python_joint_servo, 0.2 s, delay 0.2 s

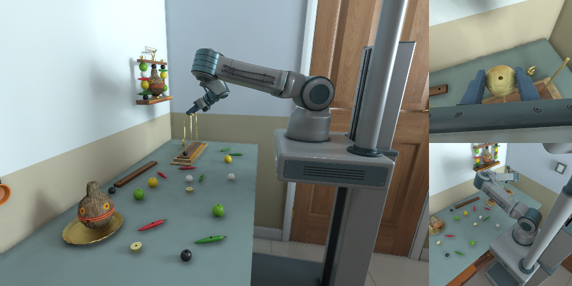R joints -13 75 -76 112 -40 -73 -100, 614 -332 245, 80 -20 -56, -25 -97 -1, 44. Torso joints 592. Base. Camera 229 862 434, 20 -94 -28, -98 -21 1
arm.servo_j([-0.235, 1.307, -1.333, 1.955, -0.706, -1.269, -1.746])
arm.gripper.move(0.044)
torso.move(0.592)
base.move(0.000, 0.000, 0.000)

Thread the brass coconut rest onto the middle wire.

arm.servo_j([-0.233, 1.314, -1.325, 1.954, -0.696, -1.269, -1.752])
arm.gripper.move(0.038)
